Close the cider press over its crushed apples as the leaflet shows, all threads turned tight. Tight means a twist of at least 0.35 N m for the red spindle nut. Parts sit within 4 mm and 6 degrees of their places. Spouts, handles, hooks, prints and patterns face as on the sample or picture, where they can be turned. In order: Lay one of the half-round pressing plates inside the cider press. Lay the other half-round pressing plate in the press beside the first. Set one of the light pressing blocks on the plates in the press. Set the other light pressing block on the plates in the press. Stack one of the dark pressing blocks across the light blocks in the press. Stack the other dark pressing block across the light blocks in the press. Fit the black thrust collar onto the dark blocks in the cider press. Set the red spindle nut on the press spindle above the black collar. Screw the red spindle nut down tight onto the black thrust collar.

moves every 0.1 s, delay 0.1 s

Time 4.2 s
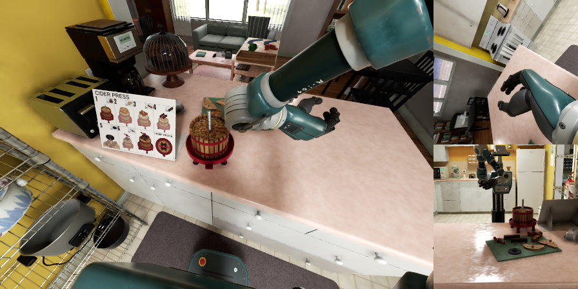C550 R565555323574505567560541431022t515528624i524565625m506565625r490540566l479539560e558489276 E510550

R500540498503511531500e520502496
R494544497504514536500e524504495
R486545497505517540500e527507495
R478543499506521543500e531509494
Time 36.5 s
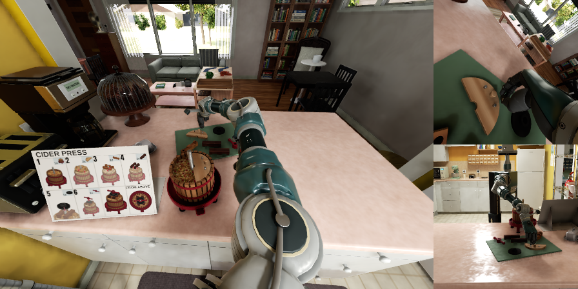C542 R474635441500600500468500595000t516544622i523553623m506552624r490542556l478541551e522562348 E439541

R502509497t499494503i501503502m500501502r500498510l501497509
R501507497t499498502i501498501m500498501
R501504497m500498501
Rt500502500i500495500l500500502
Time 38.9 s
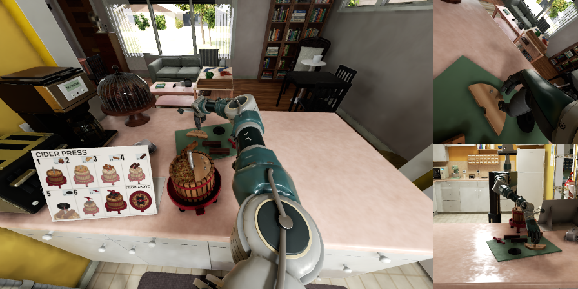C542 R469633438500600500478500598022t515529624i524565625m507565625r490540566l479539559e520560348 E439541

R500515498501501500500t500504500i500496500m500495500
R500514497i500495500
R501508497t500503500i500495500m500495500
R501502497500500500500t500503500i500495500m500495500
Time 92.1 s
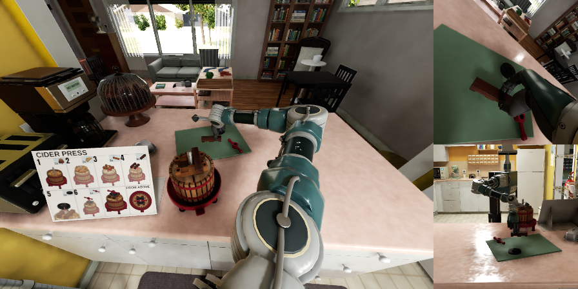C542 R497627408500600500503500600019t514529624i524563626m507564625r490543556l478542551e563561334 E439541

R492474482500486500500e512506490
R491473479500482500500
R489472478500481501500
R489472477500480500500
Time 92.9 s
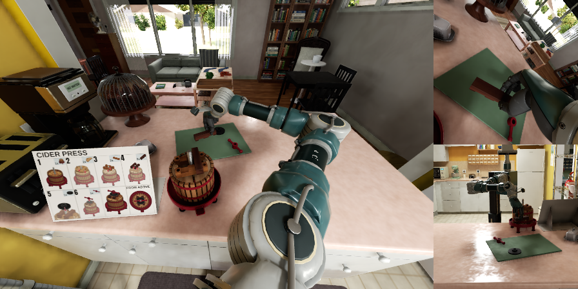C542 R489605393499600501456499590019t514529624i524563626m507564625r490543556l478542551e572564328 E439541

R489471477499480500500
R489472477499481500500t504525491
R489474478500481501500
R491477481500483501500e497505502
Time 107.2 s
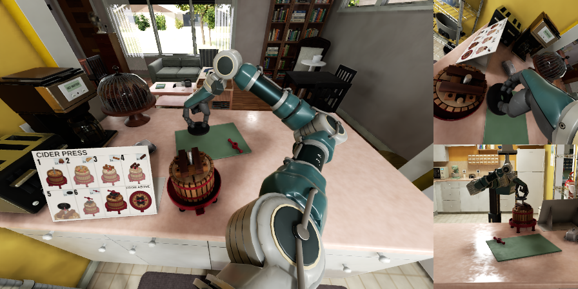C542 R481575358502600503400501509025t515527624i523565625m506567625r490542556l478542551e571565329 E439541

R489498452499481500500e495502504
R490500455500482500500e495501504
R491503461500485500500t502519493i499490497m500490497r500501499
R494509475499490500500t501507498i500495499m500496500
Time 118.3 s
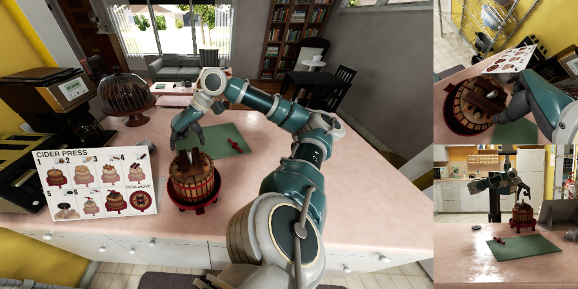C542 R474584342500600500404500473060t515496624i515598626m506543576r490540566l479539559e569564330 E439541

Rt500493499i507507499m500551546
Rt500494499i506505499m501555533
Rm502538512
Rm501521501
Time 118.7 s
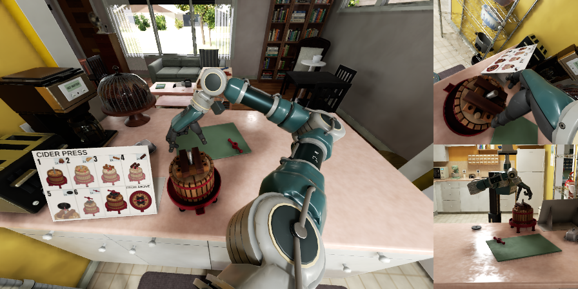C542 R474584342500600500404500473096t515488623i523606624m506593626r490540566l479539559e569564330 E439541

hold
Rm500507500
hold
R500500499t500503501i500498501m500499500
R501496503i500497501m500497500
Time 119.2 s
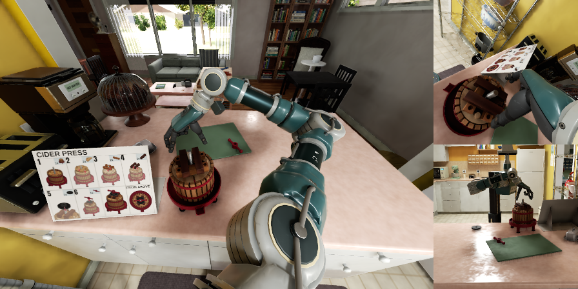C542 R474584342500600500404500473096t515488623i524606624m506606626r490540566l479539559e569564330 E439541

R502490508
R505484515500503499500
R510481520501507497500e495501504
R517486518502512495500e498503501
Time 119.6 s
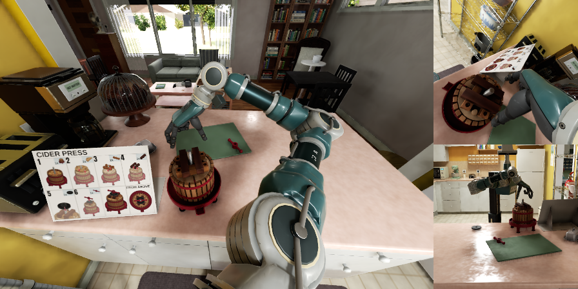C542 R475580345501600500403501474096t515490624i524603625m506603626r490540566l479539559e568564331 E439541

R521494511503515493500
R524500506504517492500
R524502504504518492500
R523502504503518492500
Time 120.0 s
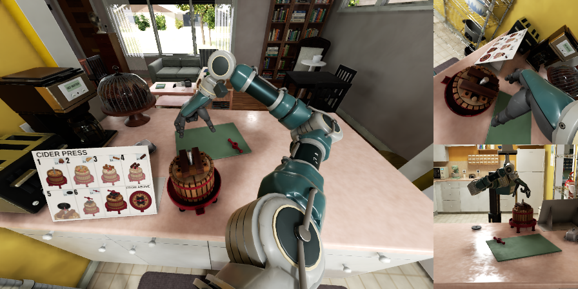C542 R483576351509600502401509494096t515491624i524603625m506603626r490540566l479539559e569565330 E439541

R523503504503518492500
R523503504503518492500
R523502504504518492500
R523502505503517492500
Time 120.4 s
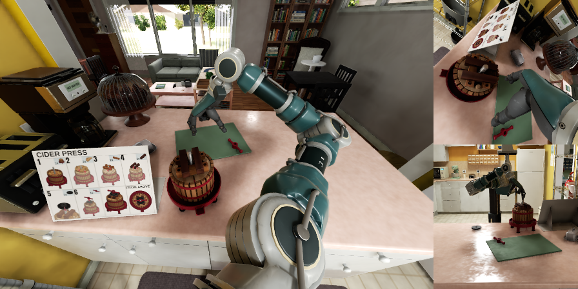C542 R493577354521598503404520520096t515491624i524603625m506603626r490540566l479539559e573566326 E439541

R523503505503517492500
R523504504503517492500e502503497
R522504504504518492500e503503497
R522504503504518492500e505497495
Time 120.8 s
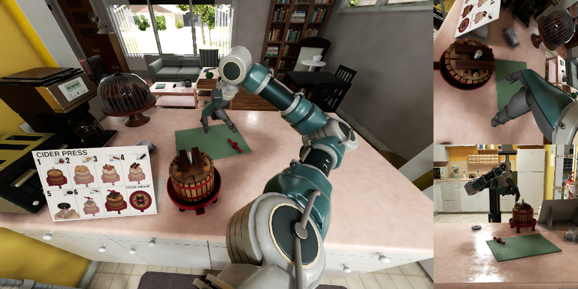C542 R503578356532595500414529543096t515491624i524603625m506603626r490540566l479539559e575567324 E439541

R522505502503517491500e507492494
R521506501503517492500e509489492
R521507501503518492500e509489492
R521508500503518492500e508487492
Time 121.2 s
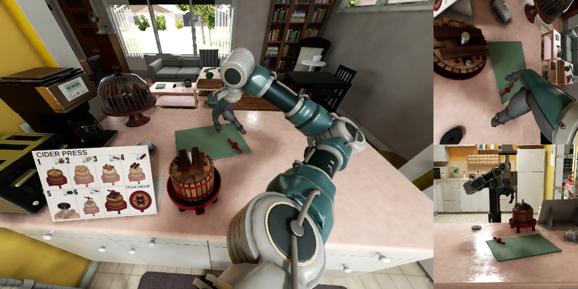C542 R512580357541591495432535564096t515491624i524603625m506603626r490540566l479539559e578564322 E439541

R520509499503517492500e508487492
R520510498504517492500e507484490
R520510497504518492500e507481490
R519511496503518492500e506480491
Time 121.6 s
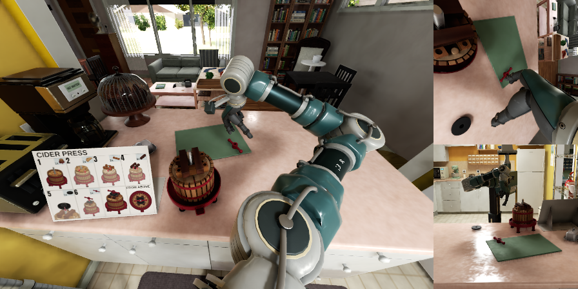C542 R521583357549586487454538580096t515491624i524603625m506603626r490540566l479539559e582559318 E439541

R519512496503517492500e504480492
R518513495503517492500e503481493
R518514494503518492500e503480493
R518514493503518492500e501479494
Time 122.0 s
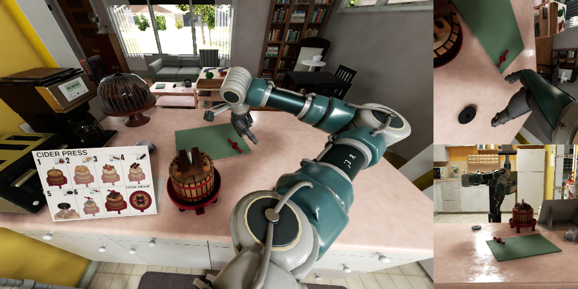C542 R529588356554581478480538590096t515491624i524603625m506603626r490540566l479539559e584551314 E439541

R518515493504517492500e499479495
R517516492504517492500e497480497
R517517491503518492500e496479498
R517517491503518492500e494479500
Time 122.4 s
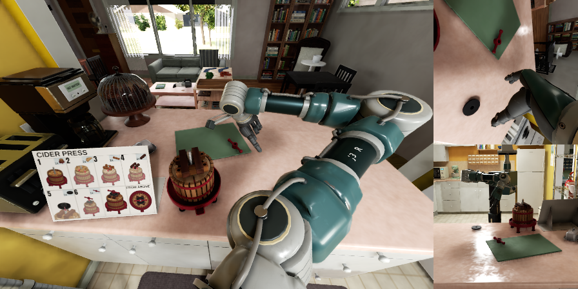C542 R536594353556577468507534594096t515491624i524603625m506603626r490540566l479539559e584543312 E439541

R517516491503517492500e494480500
R517516491503517492500e492481502
R517517490503518492500e491482503
R517517491503518492500e489483505
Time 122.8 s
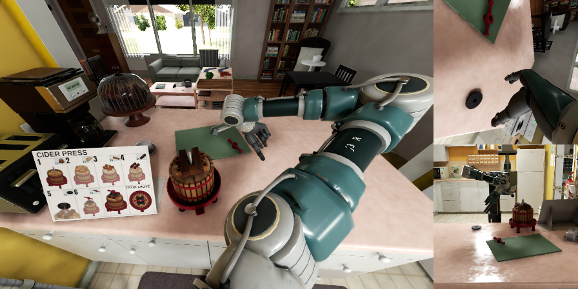C542 R544600349554572457534529590096t515491624i524603625m506603626r490540566l479539559e581535313 E439541

R517517491503517492500e488485506
R517516491503517492500e488486506
R517516490504518492500e487488507
R518516490504518492500e487489508
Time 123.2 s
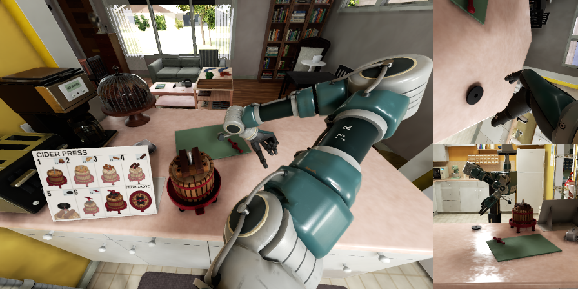C542 R551607345550568446558520579096t515491624i524603625m506603626r490540566l479539559e576529315 E439541

R518517491503517493500e486491509
R518517491503517493500e485493510
R518517490503518492500e486495510
R518516490503518492500e489499510
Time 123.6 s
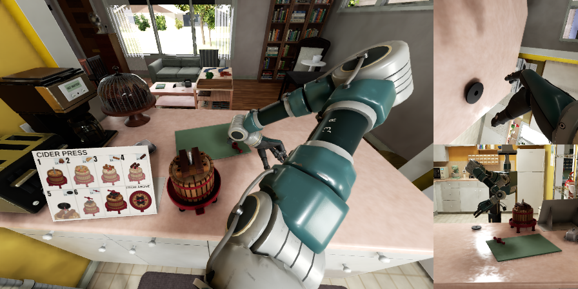C542 R558613342542566438577510563096t515491624i524603625m506603626r490540566l479539559e570525319 E439541

R517516490503517492500
R517518490503516493500
R517520490503515493500
R512515493502510495500
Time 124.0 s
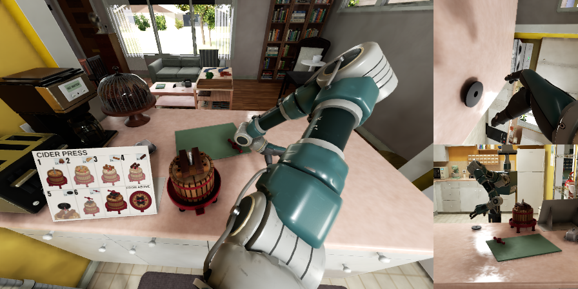C542 R565620338533564431591499542096t515491624i524603625m506603626r490540566l479539559e567527323 E439541

R504507496
R499501498501501500500
R499500499
R500501499
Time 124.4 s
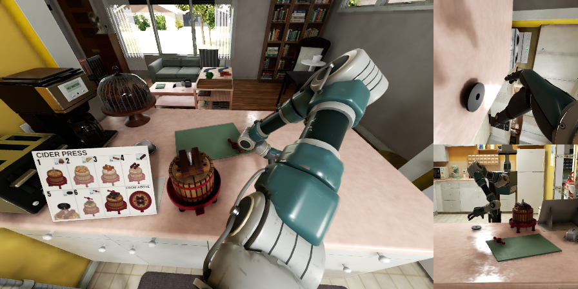C542 R568624336529564429594494533096t515491624i524603625m506603626r490540566l479539559e566529325 E439541

R502512497500501499500
R504524494500502499500
R504527493500502499500
R502522495
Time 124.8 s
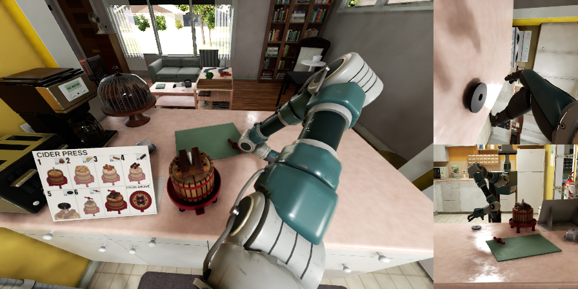C542 R569629335528564429595493531096t515491624i524603625m506603626r490540566l479539559e566532327 E439541

R501513496
hold
hold
R499500499
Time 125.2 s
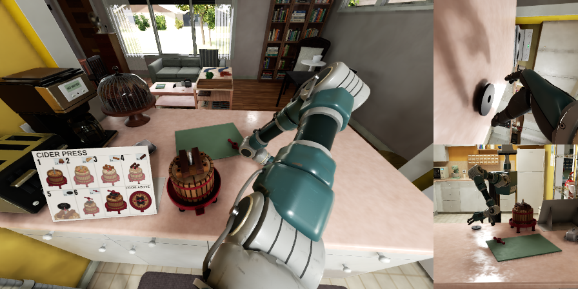C542 R569634333528564428595493530096t515491624i524603625m506603626r490540566l479539559e565535329 E439541

hold
hold
R498505498
R497511496t500502500i500498500m500498499
R497515495t500505501m500499500
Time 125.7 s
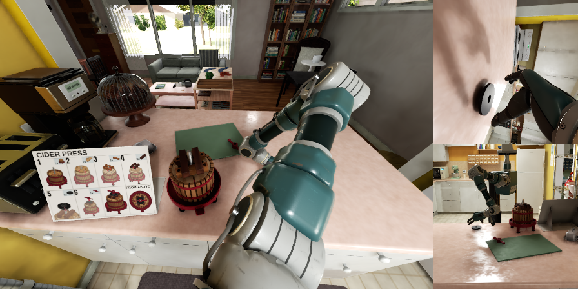C542 R569635333528564429595493530096t515491624i524603625m506603626r490540566l479539559e564536329 E439541

R497515495t500510502i499496501m500496500r500500498l500500498
R498514496t499500500i499500500m500499500r501500500l500499500
R499513496t500498500r500500501l500500501
R500511497i500501500r500500501
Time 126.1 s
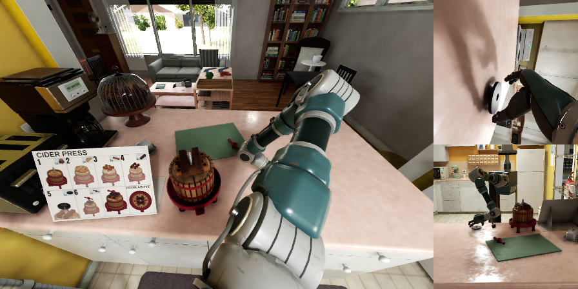C542 R568641332528564428595493530088t515497625i523600626m506600625r490540565l478539558e563540331 E439541

R500509498
R500506498
hold
hold
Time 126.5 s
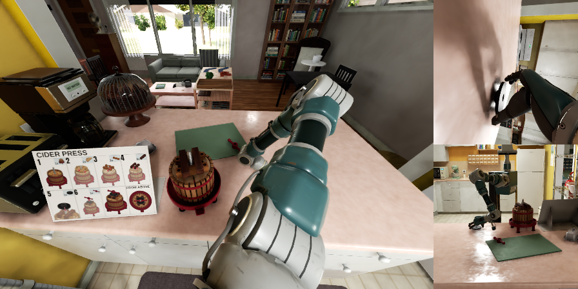C542 R568644331528564428595493530093t515493625i523601626m506601625r490540566l478539560e563543332 E439541

hold
R499501499t500504499i500497499m500495500
Rt500508499i500491499
R499502499t500503499m500494500
Rt500504500i501496500m500495500
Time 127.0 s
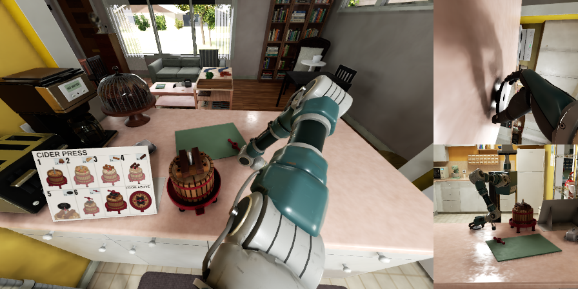C542 R568644331528564428595493530084t515498625i523596626m506597625r490540566l478539560e563543333 E439541

Rt500504501l501500499
Rt500511501i500497501m500496500r500501498l501500498
Rt500515501i499495501m500495500r500500497l501500497
Ri499493501r500500497
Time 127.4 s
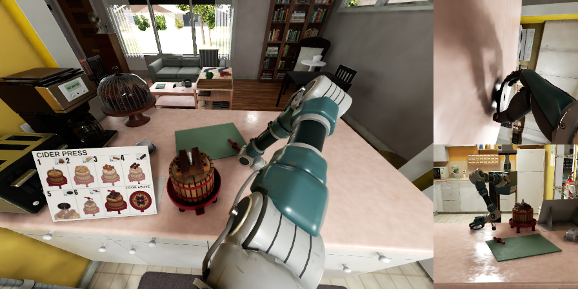C542 R568645331528564428595493530077t515501625i524593625m506592625r490540566l479539559e563543333 E439541

Rt500510500r500500497l501500497
Rt501510500i500491500m500495500r500500497
Rr500500497l500500498
Rt501509500i500494500m500497500r500500497l500500498
R500499499t501506500i499496500m500499500l500500498
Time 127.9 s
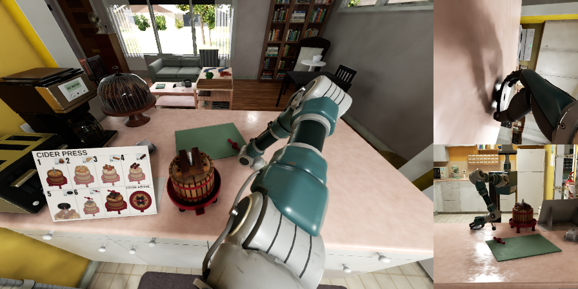C542 R568645331528564428595493530074t515503625i524592625m506590625r490540561l479539555e563543333 E439541

R500494499t500504500i499497500m500501500r500501498l500501498
R499488499t500503500i499498500r500502499l500501499
R499486499t499501500m500502500r500502501l500501501
R499487499t500503500i500497500m500499500r500500502l500500502
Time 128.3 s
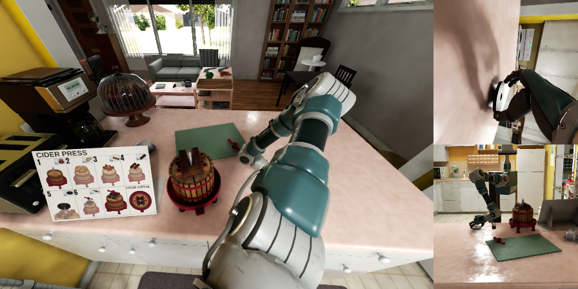C542 R568641331528564428595493530071t515505624i524591625m506590625r490541558l479540553e563541332 E439541

R500492499t500497500i500501500m500501500r500498504l501498504
Ri500501500r500497504
Rl501498503
Rr500500502l500500502
hold
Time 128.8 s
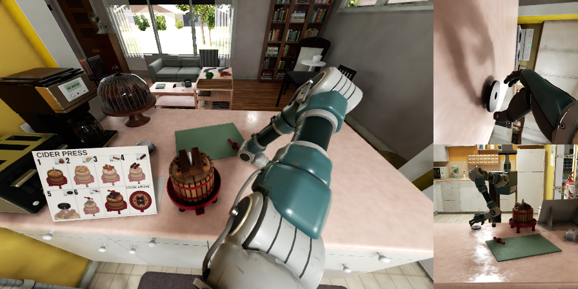C542 R568639331528564429595493530074t515502624i523592625m506591625r491539563l479538558e564538331 E439541

Rr500501501
Rt500497500i500503500m500503500r500501501l500501501
Rt500492500i500508500m500508500r500501501
Rm500508500r500501501
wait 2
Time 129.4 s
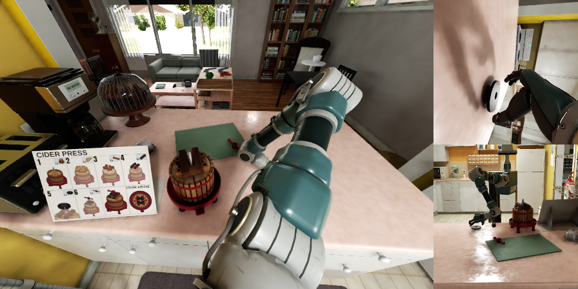C542 R568639331528564428595493530088t515495625i524599625m506598625r491540565l479539559e564538331 E439541

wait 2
R500502499
R500504498
R501508498
R502510498
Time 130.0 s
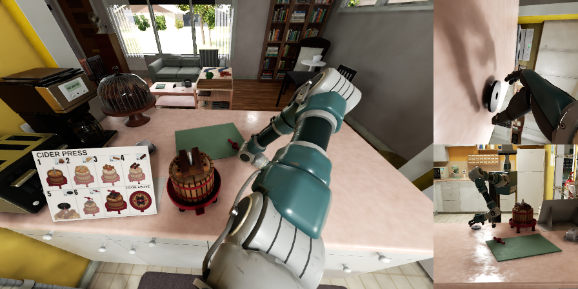C542 R568640331528564428595493530091t515494624i524600625m506600625r491541566l479539559e564539331 E439541

R502512498
R501511498
R501507498
hold
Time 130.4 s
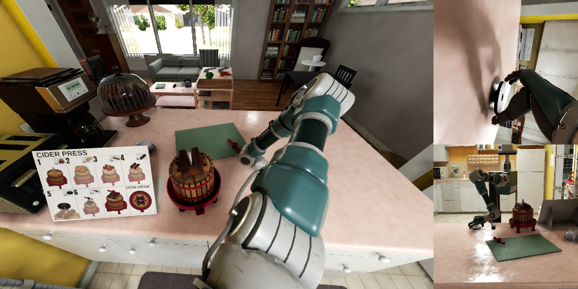C542 R569644330528564428595493530091t515494624i524600625m506600625r491541566l479539559e563542332 E439541

hold
Rt500503500i500496500m500497500
Rt500508500i500491500m500492500
Rt500512500i500487500m500488500
Rt500511500i500494500m500489500
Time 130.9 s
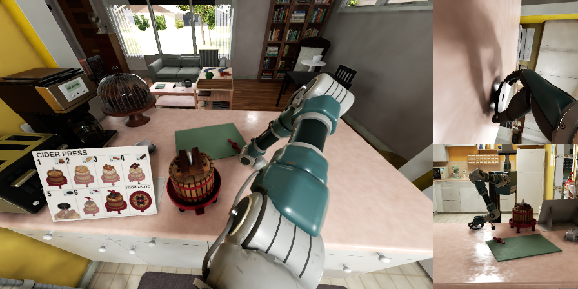C542 R569644330528564428595493530080t515499625i523593625m506595625r491541566l479539559e563542332 E439541

Rt500498500i500499500m500495500
Rt500504501i500496501
Rt500514501i499490501m500496500r499500498l500500498
Rt501527499i499486500m500491498r499500497
Rt501529498i499484500m500489498l501500497
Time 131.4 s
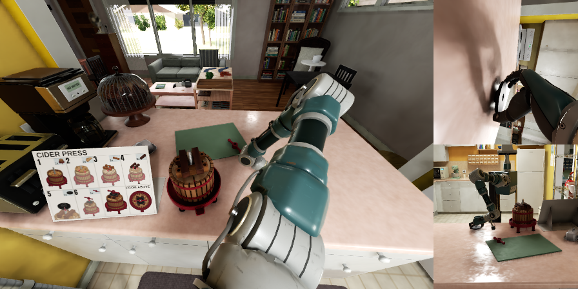C542 R569644330528564428595493530074t515501625i524591625m506587625r490541565l479539559e563542332 E439541

Ri499483500r500500497
Rt502525498i498478500m500495500r500500497l501501498
Rt503525498i498476499m500497500l500500498
Rr500500497l500500498
